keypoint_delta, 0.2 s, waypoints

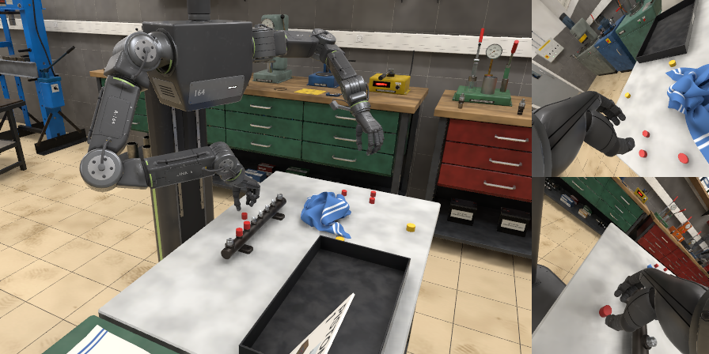R -60 556 1083, -1 100 0, 66 1 75, 31, tips 13 18 105, 20 61 105, 5 61 106, -8 34 55, -18 32 50. L 317 429 1223, 0 100 0, -48 0 88, 30, tips 13 -18 104, 18 -61 105, 4 -61 105, -10 -61 102, -23 -62 92. Base. Camera 603, 0 40 92, 100 -1 0

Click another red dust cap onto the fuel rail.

R499528499503500503497500496t500500500i500500500m500499500r500500499l500500500 L500500500t500500500i500499500r500500500 B500500500
